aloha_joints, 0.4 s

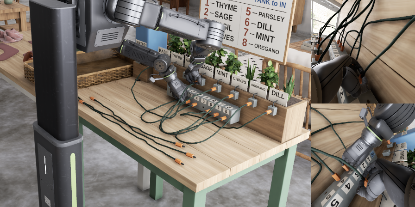R joints 72 26 -104 78 75 -38 -40, 558 -63 118, 33 -25 -91, 0 96 -26, 3, tips 15 28 90, 15 51 90, 5 36 59, -8 33 53, -18 34 46. L joints 42 16 -77 71 40 -41 -43, 520 2 28, 46 23 -86, 0 97 26, 4, tips 15 -28 90, 16 -51 91, 5 -38 59, -8 -34 53, -18 -33 48. Torso joints 892. Base. Camera -813 -1364 826, 60 69 -39, 76 -64 4
[0.737, 0.281, -1.347, 1.236, 0.702, -0.724, -0.750, 0.05, 0.015, -0.028, 0.090, 0.016, -0.051, 0.091, 0.005, -0.038, 0.059, -0.008, -0.034, 0.053, -0.018, -0.033, 0.048, 1.248, 0.445, -1.809, 1.358, 1.313, -0.664, -0.706, 0.04, 0.015, 0.028, 0.090, 0.015, 0.051, 0.090, 0.005, 0.036, 0.059, -0.008, 0.033, 0.053, -0.018, 0.034, 0.046, 0.892, 0.000, 0.000, 0.000]

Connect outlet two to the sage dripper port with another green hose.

[0.712, 0.340, -1.330, 1.397, 0.619, -0.806, -0.643, 0.13, 0.014, -0.024, 0.091, 0.013, -0.058, 0.092, 0.005, -0.036, 0.063, -0.008, -0.034, 0.055, -0.018, -0.033, 0.050, 1.276, 0.509, -1.825, 1.511, 1.207, -0.683, -0.551, 0.11, 0.014, 0.024, 0.090, 0.015, 0.054, 0.092, 0.005, 0.036, 0.062, -0.008, 0.033, 0.055, -0.018, 0.033, 0.047, 0.892, 0.000, 0.000, 0.000]
